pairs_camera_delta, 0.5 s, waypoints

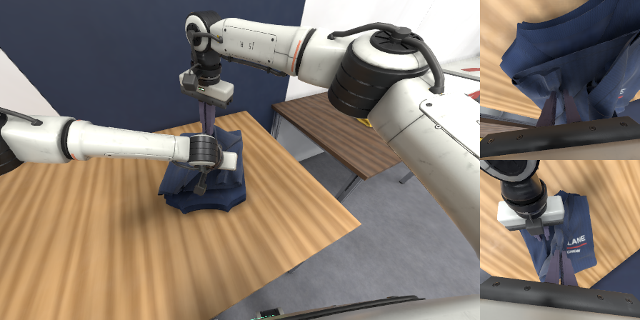R -104 -94 518, -14 61 78, -91 -39 14, 4. L -67 22 598, 5 16 99, -99 -10 7, 18. Base. Head -8 45. Camera 519, 0 -71 -71

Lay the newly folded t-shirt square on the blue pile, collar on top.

R: position x=+0 y=+0 z=+0 rotation rx=+0.0 ry=+0.0 rz=+0.1 grip=-1 | L: position x=-6 y=+0 z=+1 rotation rx=+0.0 ry=+0.0 rz=-0.7 grip=+16 | base forward=+0 left=+0 turn_left=+0.0
